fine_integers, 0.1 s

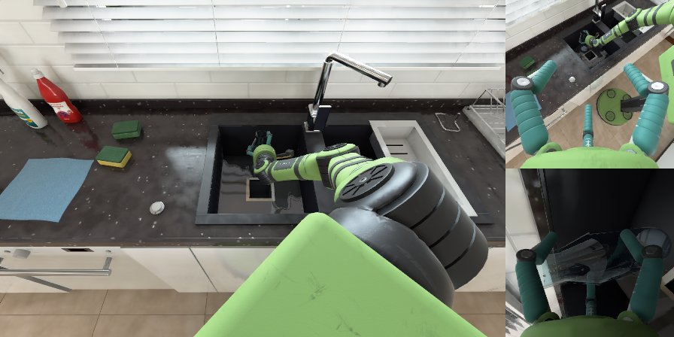R 532 -546 856, 65 -65 -40, -67 -23 -71, 97. L 399 85 1383, 10 -84 -54, -85 -35 40, 102. Camera 101 -52 1547, 43 -43 -79, -71 -71 0
53242,-54597,85631,-17412,19152,-16871,9717,39910,8481,138309,19681,-10335,6839,10198

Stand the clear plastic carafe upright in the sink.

53236,-54360,85440,-17525,19195,-16792,10200,40042,8397,138292,19689,-10332,6824,10200
